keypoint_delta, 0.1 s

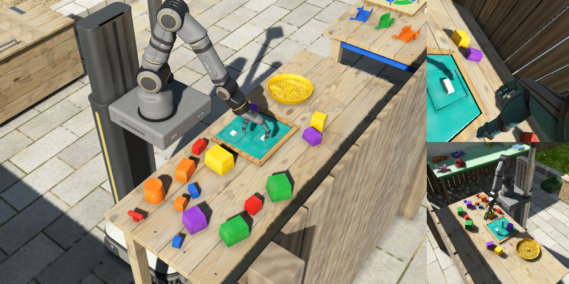R 134 1217 1319, 0 100 0, 94 0 -35, 72, tips 13 -3 104, 18 81 105, 3 81 105. Base. Camera 1335, -1 69 72, 100 2 0

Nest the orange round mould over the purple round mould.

R466502436499501497501501504t500500500i500500500m500500500 B500500500
